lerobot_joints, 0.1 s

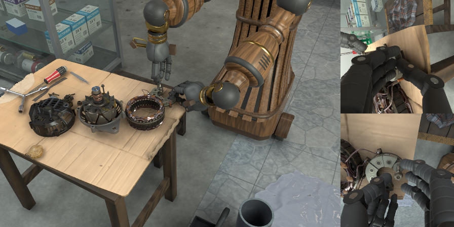R joints 9 -7 95 -7 -104 165, 495 -195 567, 0 0 -100, -97 -25 0, 21, tips 0 -18 145, 23 14 146, 0 21 147, -23 12 146. L joints 36 -14 26 45 -81 -117, 513 -111 526, -30 -79 -54, 20 50 -84, 0, tips 0 7 144, 23 -5 146, 0 -7 147, -23 -8 147. Torso joints 582. Camera 1271 288 1242, -64 -37 -68, -48 88 -2
{"right_j1.pos": 8.8, "right_j2.pos": -6.8, "right_j3.pos": 95.2, "right_j4.pos": -7.0, "right_j5.pos": -103.8, "right_j6.pos": 165.1, "right_grip.pos": 17, "right_thumb_x.pos": 0.0, "right_thumb_y.pos": -18.0, "right_thumb_z.pos": 145.3, "right_index_x.pos": 23.0, "right_index_y.pos": 13.6, "right_index_z.pos": 145.9, "right_middle_x.pos": 0.0, "right_middle_y.pos": 20.8, "right_middle_z.pos": 147.2, "right_ring_x.pos": -23.0, "right_ring_y.pos": 12.1, "right_ring_z.pos": 145.9, "left_j1.pos": 36.3, "left_j2.pos": -14.0, "left_j3.pos": 25.6, "left_j4.pos": 45.1, "left_j5.pos": -80.8, "left_j6.pos": -116.7, "left_grip.pos": 0, "left_thumb_x.pos": 0.0, "left_thumb_y.pos": 7.3, "left_thumb_z.pos": 144.2, "left_index_x.pos": 23.0, "left_index_y.pos": -4.7, "left_index_z.pos": 146.3, "left_middle_x.pos": 0.0, "left_middle_y.pos": -7.5, "left_middle_z.pos": 146.9, "left_ring_x.pos": -23.0, "left_ring_y.pos": -7.8, "left_ring_z.pos": 147.0, "t1.pos": 582.5}

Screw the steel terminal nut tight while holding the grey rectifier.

{"right_j1.pos": 8.8, "right_j2.pos": -6.8, "right_j3.pos": 95.1, "right_j4.pos": -7.0, "right_j5.pos": -103.8, "right_j6.pos": 165.1, "right_grip.pos": 18, "right_thumb_x.pos": 0.0, "right_thumb_y.pos": -20.7, "right_thumb_z.pos": 145.2, "right_index_x.pos": 23.0, "right_index_y.pos": 17.7, "right_index_z.pos": 146.7, "right_middle_x.pos": 0.0, "right_middle_y.pos": 19.7, "right_middle_z.pos": 147.2, "right_ring_x.pos": -23.0, "right_ring_y.pos": 18.2, "right_ring_z.pos": 146.6, "left_j1.pos": 36.4, "left_j2.pos": -14.0, "left_j3.pos": 25.2, "left_j4.pos": 45.0, "left_j5.pos": -80.6, "left_j6.pos": -116.8, "left_grip.pos": 0, "left_thumb_x.pos": 0.0, "left_thumb_y.pos": 5.8, "left_thumb_z.pos": 143.7, "left_index_x.pos": 23.0, "left_index_y.pos": -4.6, "left_index_z.pos": 146.3, "left_middle_x.pos": 0.0, "left_middle_y.pos": -3.8, "left_middle_z.pos": 145.4, "left_ring_x.pos": -23.0, "left_ring_y.pos": -4.4, "left_ring_z.pos": 145.6, "t1.pos": 582.4}
